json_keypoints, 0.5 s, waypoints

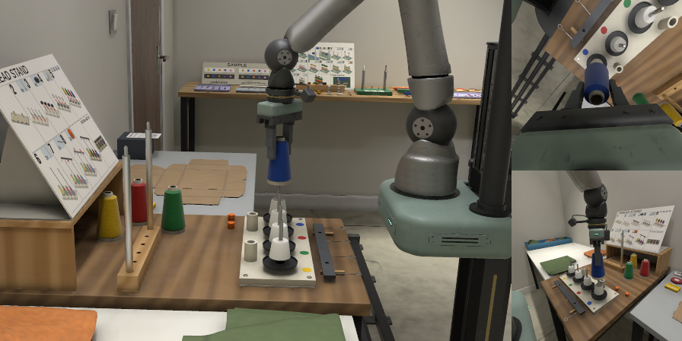R 397 26 998, -1 0 -100, 65 76 -1, 46. Camera 442 1478 1353, 1 -96 -27, -100 -1 2
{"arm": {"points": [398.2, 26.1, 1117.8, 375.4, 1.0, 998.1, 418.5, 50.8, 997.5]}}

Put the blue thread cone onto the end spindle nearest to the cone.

{"arm": {"points": [398.1, 25.9, 1056.6, 377.4, 3.1, 936.8, 416.6, 48.3, 936.4]}}
